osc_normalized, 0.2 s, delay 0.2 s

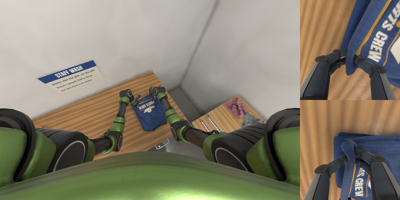R 598 -30 927, 10 1 -99, -77 -63 -9, 3, tips 0 -9 143, 12 11 145, -12 11 145. L 508 143 928, 31 4 -95, -65 -72 -24, 3, tips 0 9 142, 12 -11 145, -12 -10 145. Base. Head 0 63. Camera 98 0 1823, 45 0 -89, 0 -100 0

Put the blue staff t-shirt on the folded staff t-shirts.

[0.012, 0.001, -0.035, -0.001, 0.002, -0.013, 1.00, 0.000, 0.000, 0.000, 0.000, 0.000, 0.000, 0.000, 0.000, 0.000, 0.005, 0.000, -0.035, 0.000, 0.022, -0.013, 1.00, 0.000, 0.000, 0.000, 0.000, 0.000, 0.000, 0.000, 0.000, 0.000, 0.000, 0.000, 0.000, 0.000, 0.000]
